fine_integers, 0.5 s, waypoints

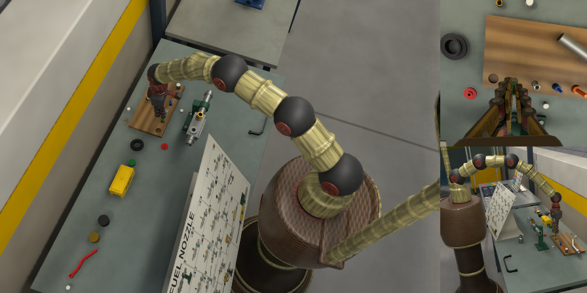R 702 -323 90, 1 0 -100, 8 -100 0, 4. Base. Camera 374 526 1556, 2 -46 -89, -97 -23 9
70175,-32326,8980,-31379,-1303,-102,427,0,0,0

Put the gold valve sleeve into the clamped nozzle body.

59664,-30201,23657,-31385,72,-46,38,4,23,1
